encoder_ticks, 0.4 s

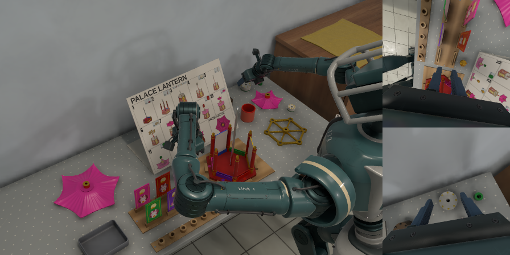R joints 81 33 -99 52 -114 47 -133, 715 -338 42, 57 -15 -81, -26 -97 -1, 66. L joints 105 56 -101 102 99 -89 -53, 458 274 170, -1 -1 -100, 99 -15 -1, 23. Torso joints 323. Base. Camera -202 918 1175, 52 -52 -68, -69 -72 2
2972,2425,927,2636,756,2583,536,66,3244,2684,895,3209,3175,1030,1440,23,323,0,0,2048

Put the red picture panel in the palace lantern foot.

2971,2425,927,2636,756,2582,537,66,3214,2681,870,3036,3154,1054,1272,23,323,0,0,2048
